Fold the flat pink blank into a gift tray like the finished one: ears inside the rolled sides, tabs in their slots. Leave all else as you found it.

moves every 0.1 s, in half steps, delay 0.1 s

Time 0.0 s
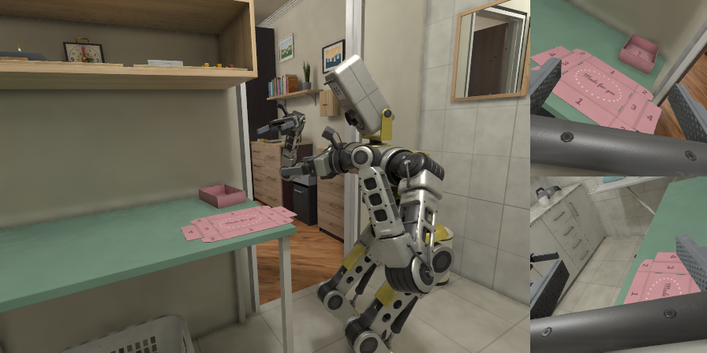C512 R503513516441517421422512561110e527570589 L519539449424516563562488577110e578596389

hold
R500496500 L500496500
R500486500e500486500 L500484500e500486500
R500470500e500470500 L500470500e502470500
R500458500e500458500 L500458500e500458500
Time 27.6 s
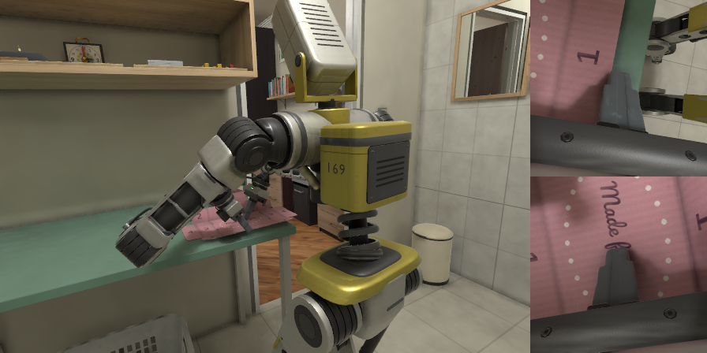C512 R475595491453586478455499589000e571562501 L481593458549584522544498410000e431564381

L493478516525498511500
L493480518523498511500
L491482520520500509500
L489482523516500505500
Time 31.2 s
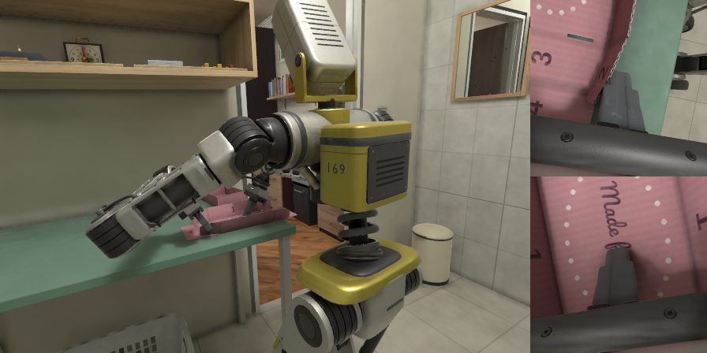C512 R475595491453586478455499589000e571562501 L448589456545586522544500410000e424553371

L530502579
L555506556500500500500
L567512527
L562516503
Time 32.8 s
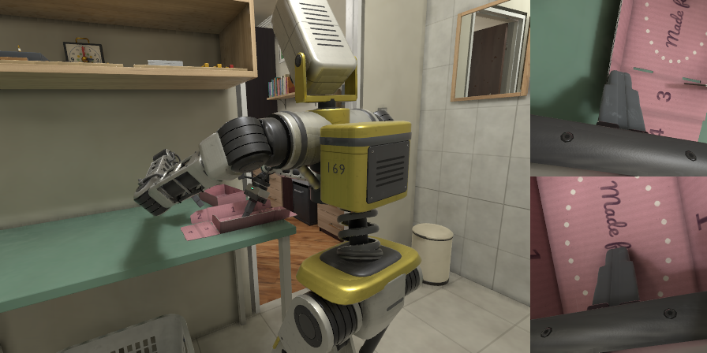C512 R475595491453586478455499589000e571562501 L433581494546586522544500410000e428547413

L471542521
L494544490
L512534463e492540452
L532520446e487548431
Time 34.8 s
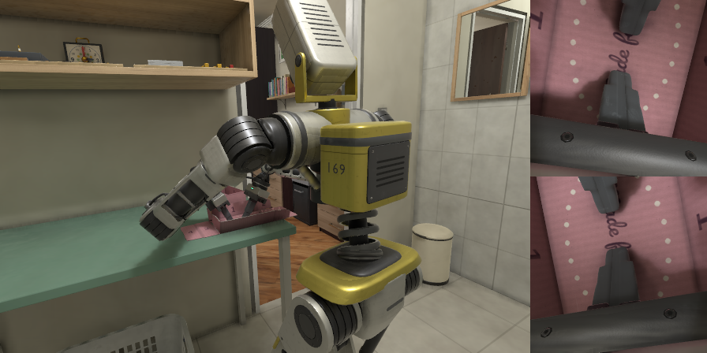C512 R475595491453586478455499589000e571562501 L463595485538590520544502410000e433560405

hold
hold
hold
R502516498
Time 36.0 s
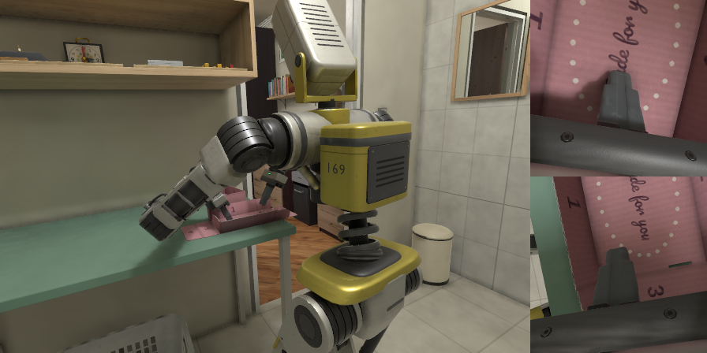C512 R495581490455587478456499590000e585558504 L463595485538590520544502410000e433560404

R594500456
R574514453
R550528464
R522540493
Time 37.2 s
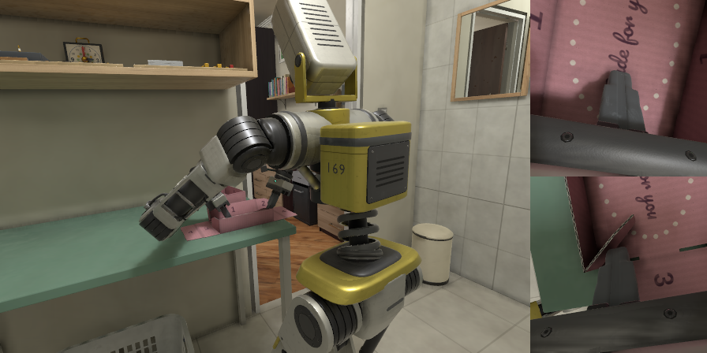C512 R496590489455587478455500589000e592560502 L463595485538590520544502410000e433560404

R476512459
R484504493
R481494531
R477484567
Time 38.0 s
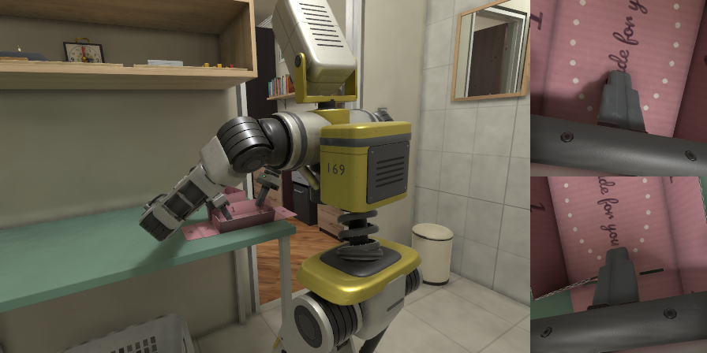C512 R488585502455587478455500589000e581559504 L463595485538590520544502410000e433560404

R515474599
R507488600
R498504594
R493526566
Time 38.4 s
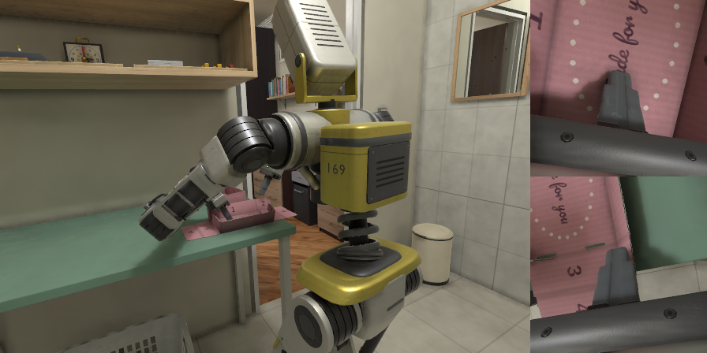C512 R491580523455587478455500589000e580552509 L463595485538590520544502410000e433560404

R498542536
R510544498
R520534467
R523518441
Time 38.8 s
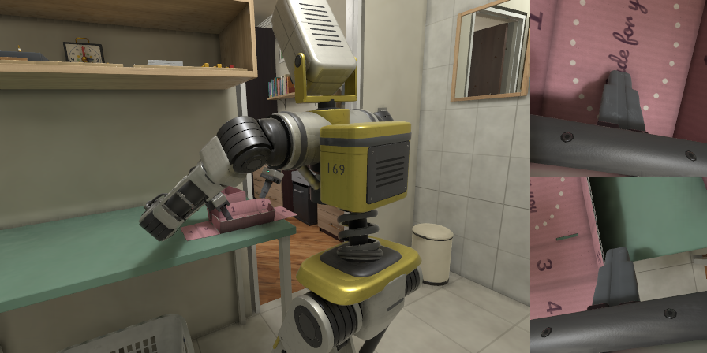C512 R492587527455587478455500589000e579552508 L463595485538590520544502410000e433560404

R515508425
R488504422
R461504434
R438508459
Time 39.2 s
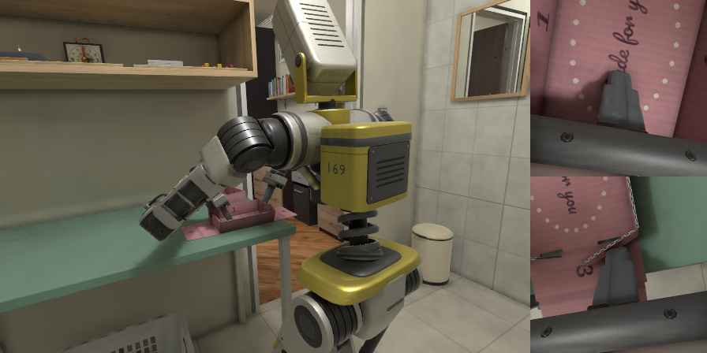C512 R493589512455587478456499590000e586556506 L463595485538590520544502410000e433560404

R431512483e436510491
R438516503
R453514512
R475510513
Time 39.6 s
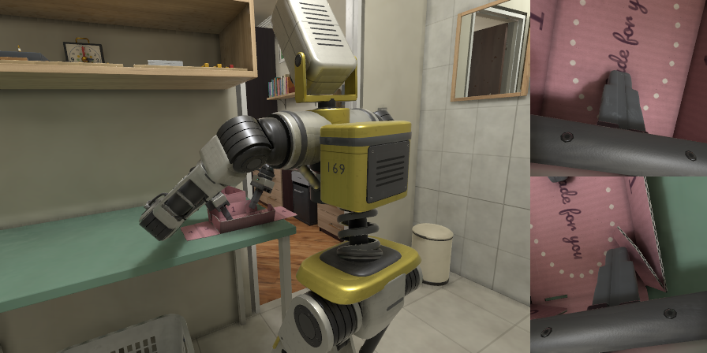C512 R480591509455587478455500589000e574558504 L463595485538590520544502410000e433560404

R490504506
hold
hold
hold
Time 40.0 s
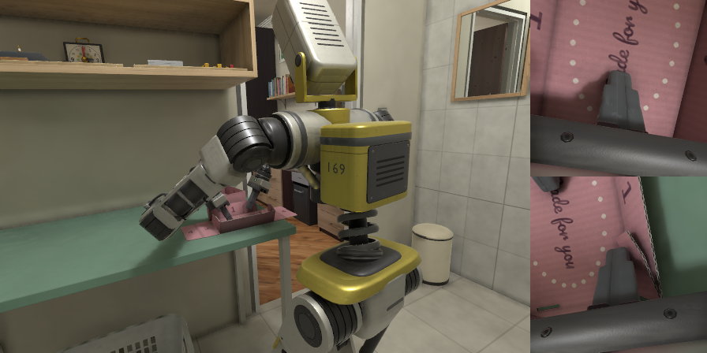C512 R478591509455587478455500590000e571557504 L463595485538590520544502410000e433560404

hold
R498506504
R498506506
hold
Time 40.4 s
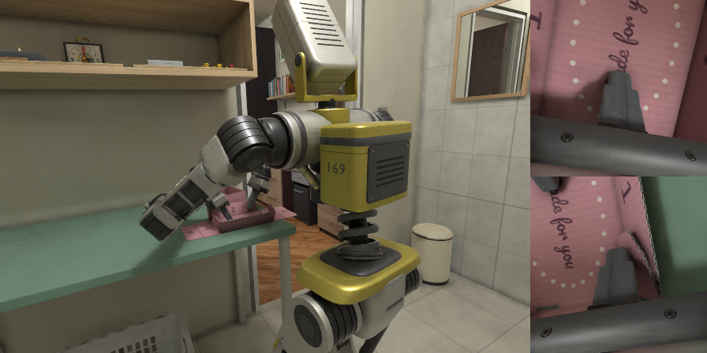C512 R478592510455587478455500590000e571557504 L463595485538590520544502410000e433560404

hold
R504492494500508500500
R511478481500518498500
R519464471500526498500
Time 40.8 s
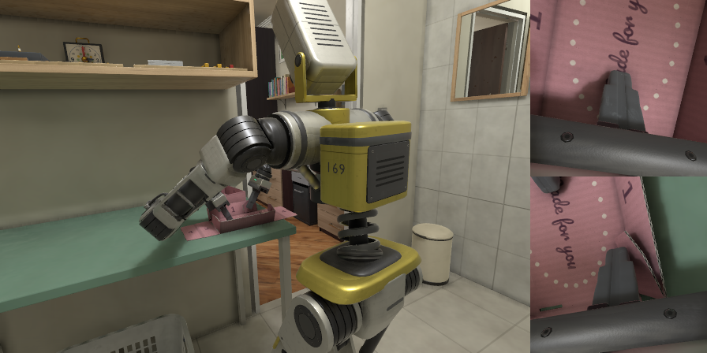C512 R478590509454587480459500591000e571557504 L463595485538590520544502410000e433560404

R524456465500532498500
R531456469500536498500
R535464478498536498500
R534478490498536498500
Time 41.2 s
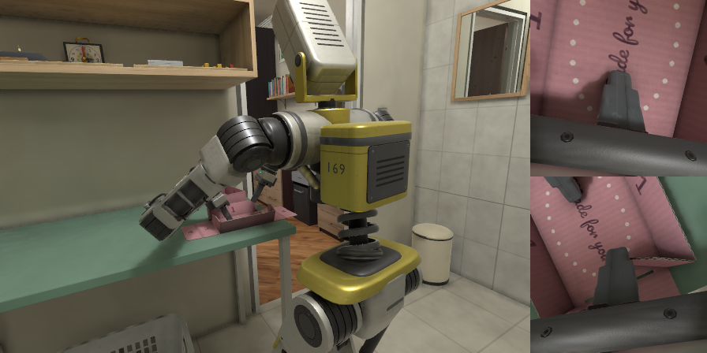C512 R484581502452587492482499598000e578558505 L463595485538590520544502410000e433560404

R530490501498536498500
R532496509500536498500
R535500512500536498500
R537500516498536498500
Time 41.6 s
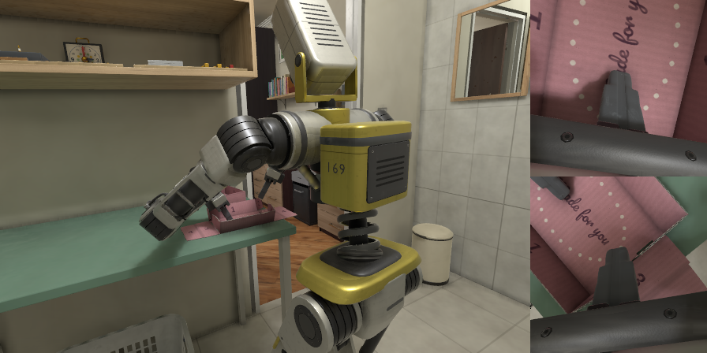C512 R492578501452588505509500600000e583558504 L463595485538590520544502410000e433560404

R535502516498536500500
R537504516500536498500
R535504516500536498500
R535506518498536498500e518512489
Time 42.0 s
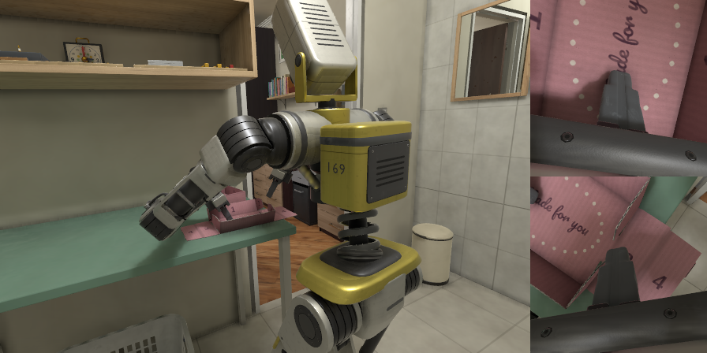C512 R500578504455588517535500594000e589559503 L463595485538590520544502410000e433560404

R535508518498536498500
R535512520502536498500
R535514522504536496500
R537520522504536494500
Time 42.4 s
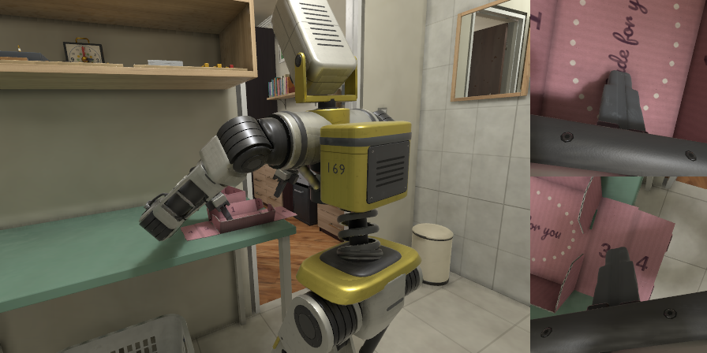C512 R508579508462588528559499581000e593561501 L463595485538590520544502410000e433560404

R535522522502536494500e516496499
R535526524504536496500e518486505
R533526526504536496500e516484509
R529528523504534496500e508486510
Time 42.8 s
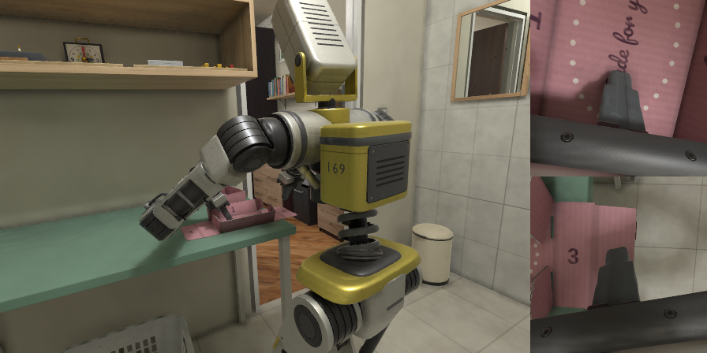C512 R516584513474588540578495562000e597560500 L463595485538590520544502410000e433560404

R525528521504532494500e502486510
R519534515502522496500e506488506
R513540511500512498500e512496499
R506544506
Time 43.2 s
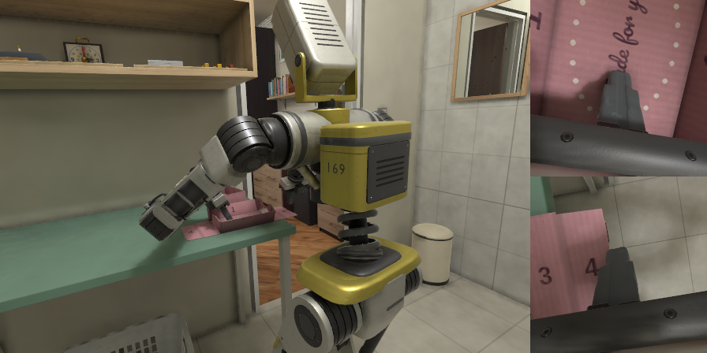C512 R521590516485588546589492546000e598557502 L463595485538590520544502410000e433560404

R498542500
R492526498
R488508497
R488500497
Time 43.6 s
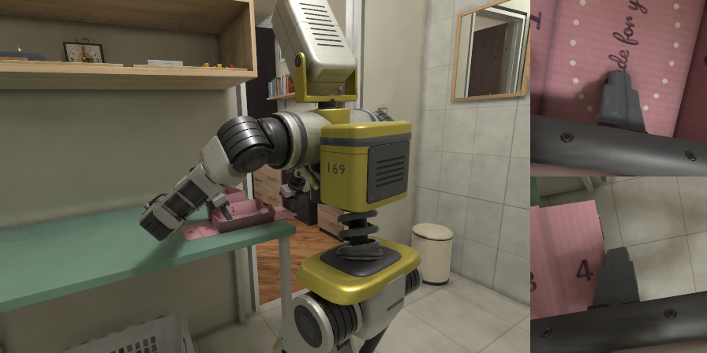C512 R521597516485588546589491545000e599559501 L463595485538590520544502410000e433560404

R490496498e488492509
R490492498e491484514
R490488498498500502500e497484512
R490486498494500510500e510488506
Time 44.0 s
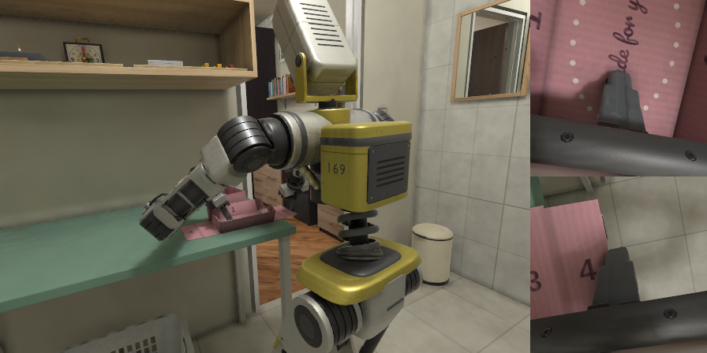C512 R520595516487588546589490544000e598558502 L463595485538590520544502410000e433560404

R490486498491498518500
R488484497487498525500
R486480497487500527500
R484480495487500529500
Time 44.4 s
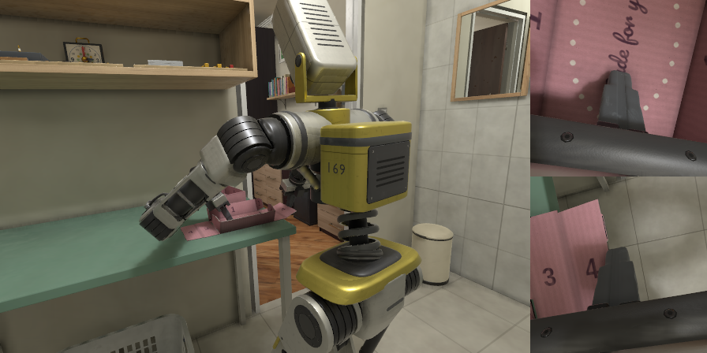C512 R519592515476588540590505544000e602555503 L463595485538590520544502410000e433560404

R484484495487498527500
R482490495489498523500
R480494493491500516500
R476506491
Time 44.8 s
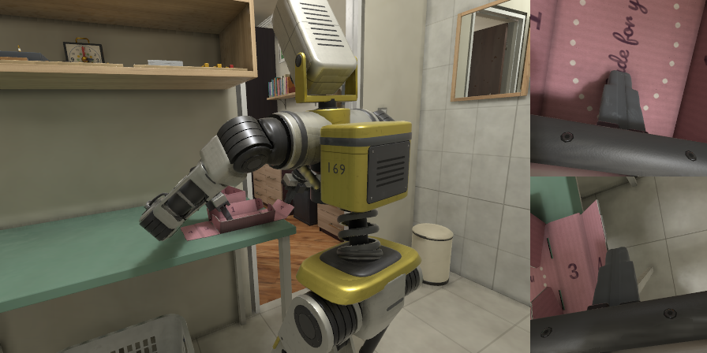C512 R517588514461586534587523543000e609553501 L463595485538590520544502410000e433560404

R475514489496498504500
R475500489496498506500
R476480491494500510500
R472468495499502516500
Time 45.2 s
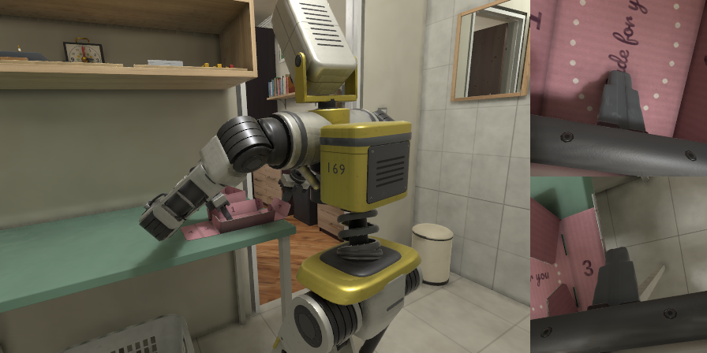C512 R512588512457585531586528543000e607555500 L463595485538590520544502410000e433560404

R468468499503504518510
R464474504505506522508
R462478506507506524518
R460486506511508518500
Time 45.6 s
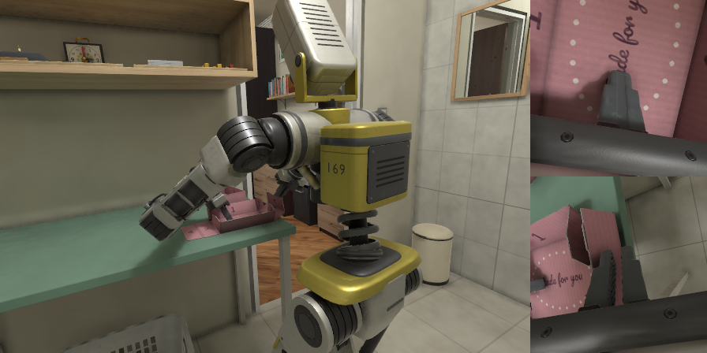C512 R506582511446577534582539541006e605557500 L463595485538590520544502410000e433560404

R454492506513508511517
R452500506514508507500
R454506502512506505509
R460514496e462512500
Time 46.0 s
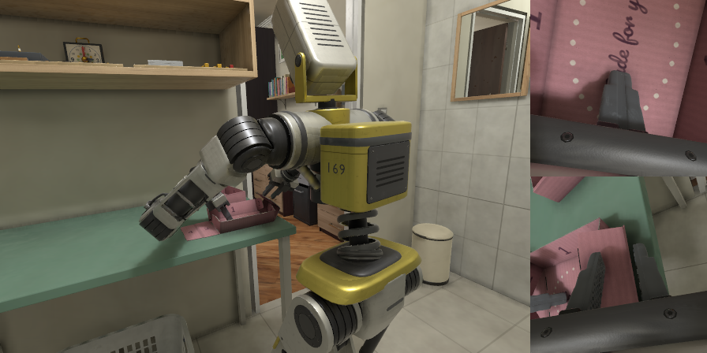C512 R497580512442568544581543541040e598562499 L463595485538590520544502410000e433560404

R470518493502502500500e471490513
R482514497e485486515
hold
hold
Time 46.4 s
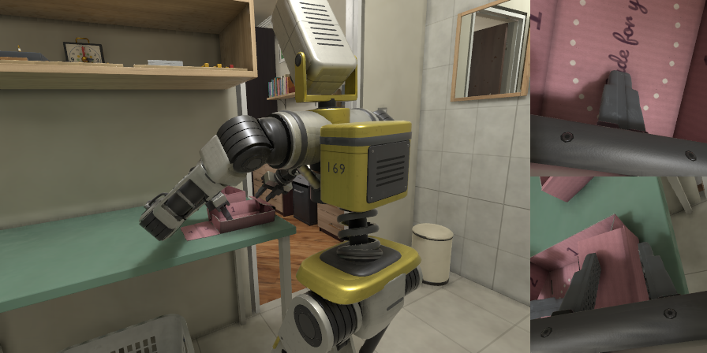C512 R491581510441566546581543541040e592562500 L463595485538590520544502410000e433560404

hold
L502514498
L500492500494498500534
R502508504 L492460496494498504500
L480430493495500512540
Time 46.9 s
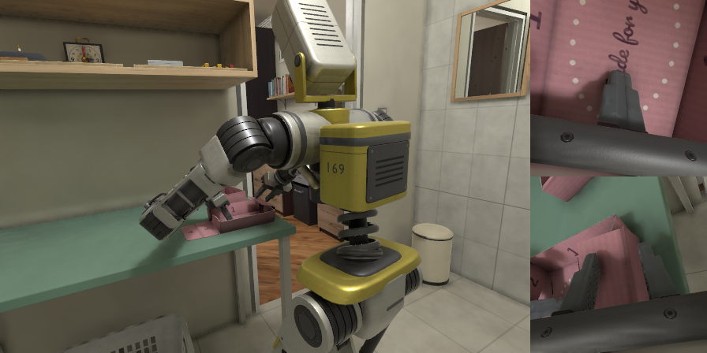C512 R491581510441566546580543541040e592562501 L463595485538591518544500410003e433560405

L461424484491500518540
L447434474489500523540
L439458471487500525520e470452497
L441484471487500523510e474458491
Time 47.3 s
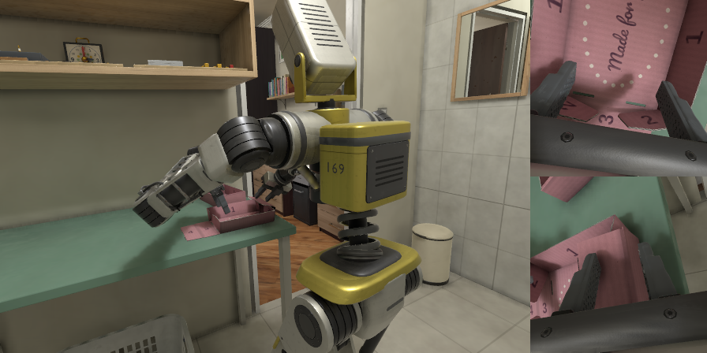C512 R491581510441566546581543541040e592562501 L455580482526596514544500410083e428551408

L459506480493500514500e485480489
L482520491e495498488
L494528498
L498526500500500500487
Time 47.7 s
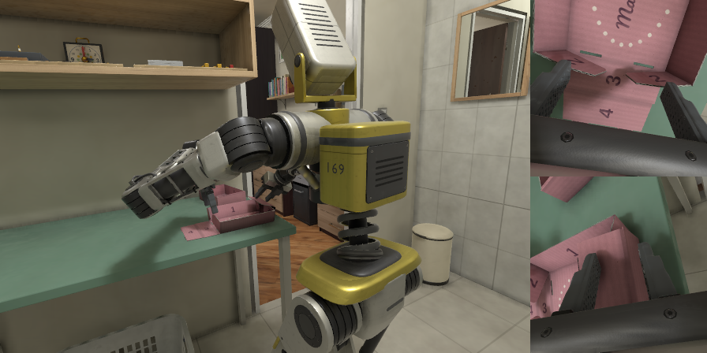C512 R491581510441567546581543541040e592562501 L447580477516598508545500410093e424546405

L500524500
L500528500498500500467
L500532500
L500526502498500500478
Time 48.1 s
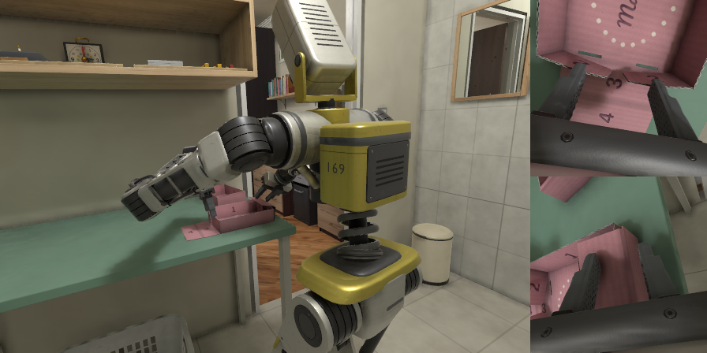C512 R491582510442567546581543540040e592562500 L446584477515598508544501410053e424548404

L500530500
L502524500
L500520500500500500500
hold
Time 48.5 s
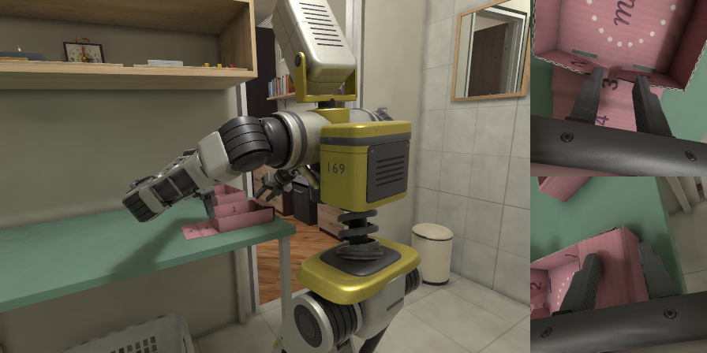C512 R492582510442567546581543540040e592562500 L446586477516598508544500410031e425548404

hold
hold
hold
R494508496503502488500e475476523
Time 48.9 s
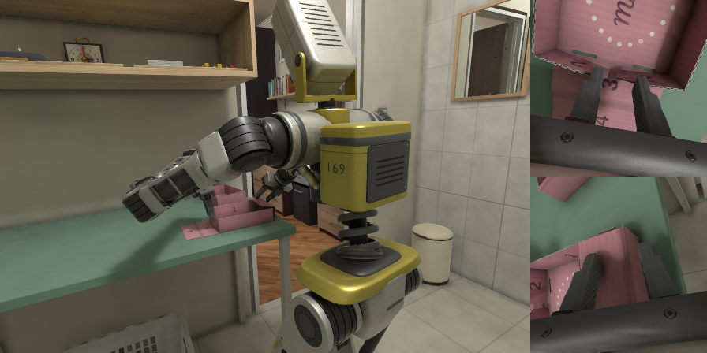C512 R492582510442567546581543540040e592562500 L446586477516598508544500410031e425548404

R488514493509504478494e447466532
R484514493513504473500e435474525
R486516495513502473495e437486513
R492518498513502473500e446490507
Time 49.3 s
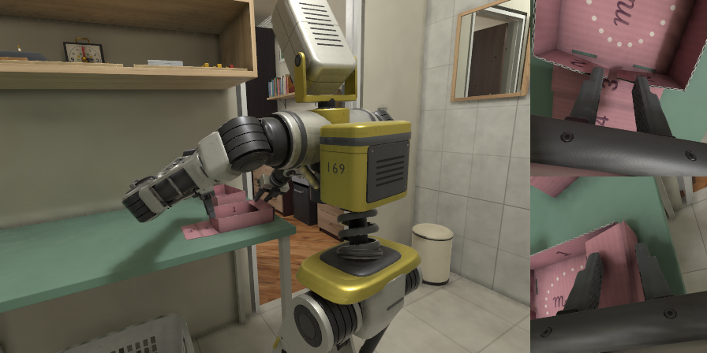C512 R490584509451571551586530541034e583557505 L446586477516598508544500410031e425548404

R496524502511502473494e456492502
R498526502509500476500e462492502
R496530500507500480500e468494501
R496528500507500484500e476496499
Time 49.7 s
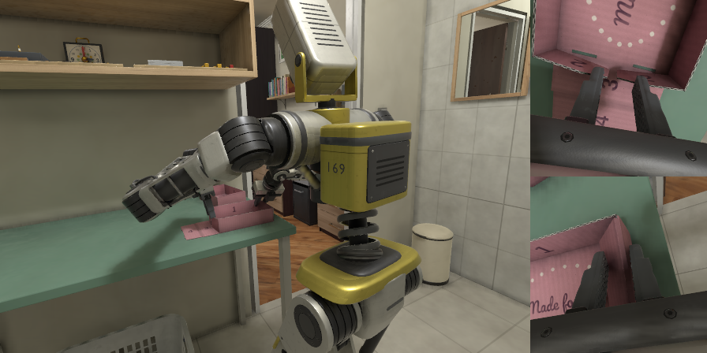C512 R489588509465574558590510542023e573555506 L446586477516598508544500410031e425548404

R498526500506500490497e482494499
R500516502502498494500e494490504
R502508504498498498490e502488508
R506506506e508488510
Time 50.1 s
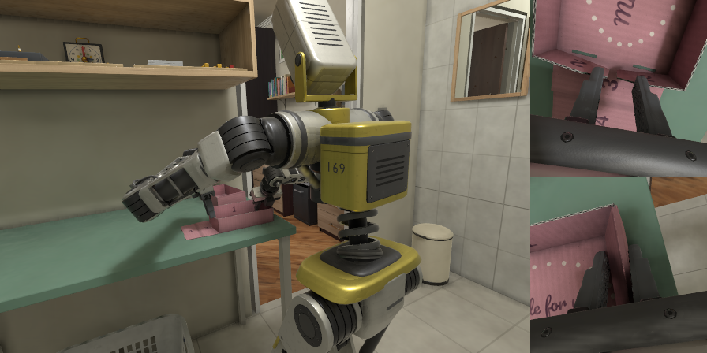C512 R489592509472574561591500542021e569553506 L446586477516598508544500410031e425548404

R504502502500500502493e506488510
R504502504e504492506
R498504502e500496502 L502520502
R498512502e500498500
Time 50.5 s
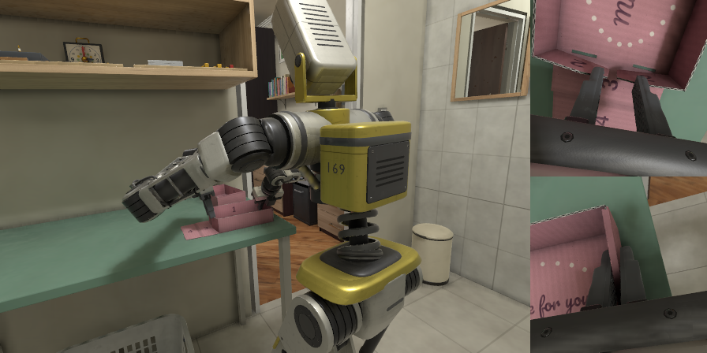C512 R491592509472575560591500542006e570551508 L446586477516598508544500410031e425548404

R498520502e498496502
R498530502500500500508e498498502
R498538502e498502500
R498536502e500506498
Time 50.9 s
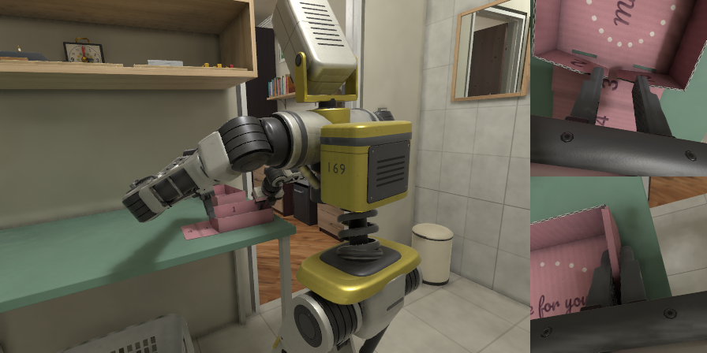C512 R491592509472574561591500542006e570549509 L446586477515598508544500410031e425548404

hold
hold
hold
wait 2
L511516512500504500500
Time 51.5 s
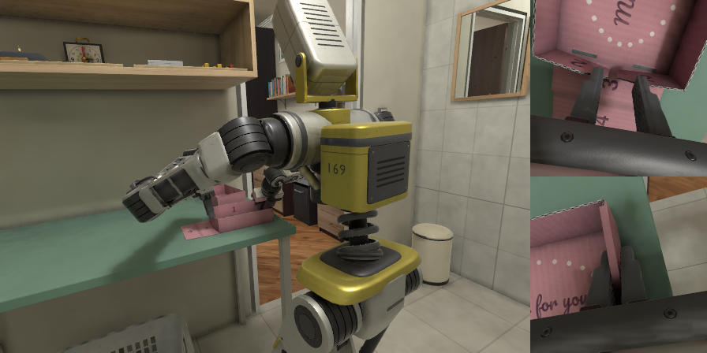C512 R491593509473576559591500541007e569548509 L446586477515598508544500410031e425548404

L519510519500506500500
L517494519
L505480514502498500500
L494476504504488498500
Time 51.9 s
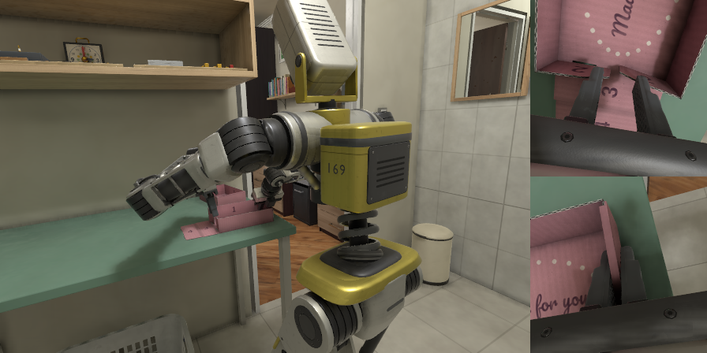C512 R491594509473576559591500541007e569548509 L449584479516599507542500409031e426548407

R498526504 L488484497506476494495
L482496493508468492500
L476498493508464494495
L474498491506464494500
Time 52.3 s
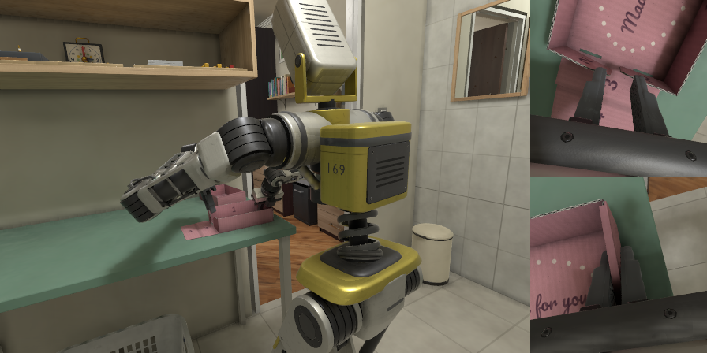C512 R491594509473576559591500542007e569548509 L446581478517597514558502418021e424548404

L474498491506462492495
L474500491508462492500
L474500491508464494494
L474502491508464494500
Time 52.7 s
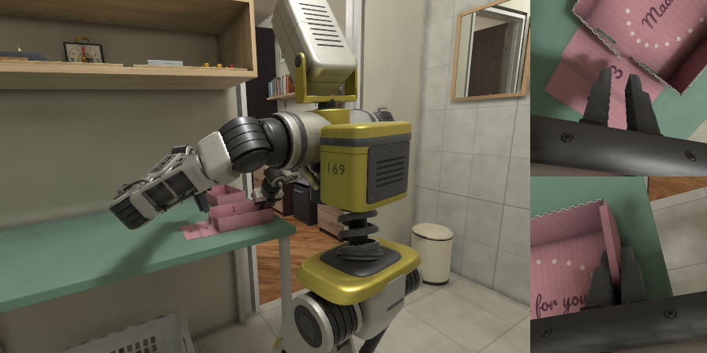C512 R491594509473576559591500542007e569548509 L441580476517595524578502438010e422548395

L474504491506464494500
L474506493506464494500
L474508493508464494490
L472510493508462498500
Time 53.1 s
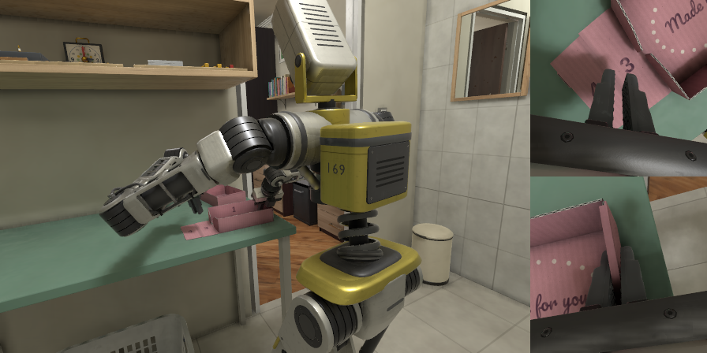C512 R491594509473576559591500542007e570548509 L435581474513593534592501461000e421549387

L470512491504462502500e505508472
L470512491504462504500
L472514491504464504500
L472516493504464506500
